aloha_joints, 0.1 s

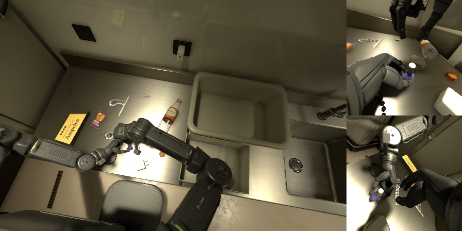R joints 55 36 -77 111 71 -54 -26, 413 8 915, 11 5 -99, -4 100 5, 24, tips 13 21 104, 20 58 105, 5 57 106, -8 34 55, -18 33 50. L joints 59 37 -124 111 140 48 -3, 385 2 818, 8 -81 -59, -100 -10 0, 14, tips 12 -25 105, 20 -51 106, 6 -52 105, -9 -36 47, -18 -35 43. Torso joints 776. Base. Camera 248 -212 1666, 38 2 -92, 16 -99 5
[1.033, 0.643, -2.167, 1.936, 2.438, 0.846, -0.055, 0.17, 0.012, -0.025, 0.105, 0.020, -0.051, 0.106, 0.006, -0.052, 0.105, -0.009, -0.036, 0.047, -0.018, -0.035, 0.043, 0.961, 0.622, -1.337, 1.945, 1.239, -0.934, -0.449, 0.30, 0.013, 0.021, 0.104, 0.020, 0.058, 0.105, 0.005, 0.057, 0.106, -0.008, 0.034, 0.055, -0.018, 0.033, 0.050, 0.776, 0.000, 0.000, 0.000]

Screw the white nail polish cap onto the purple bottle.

[1.033, 0.643, -2.167, 1.937, 2.438, 0.846, -0.056, 0.00, 0.015, -0.046, 0.097, 0.017, -0.039, 0.102, 0.005, -0.044, 0.102, -0.009, -0.035, 0.047, -0.018, -0.035, 0.043, 0.987, 0.629, -1.352, 1.947, 1.394, -1.028, -0.552, 0.30, 0.013, 0.020, 0.105, 0.021, 0.058, 0.106, 0.005, 0.058, 0.106, -0.008, 0.034, 0.055, -0.018, 0.033, 0.049, 0.776, 0.000, 0.000, 0.000]
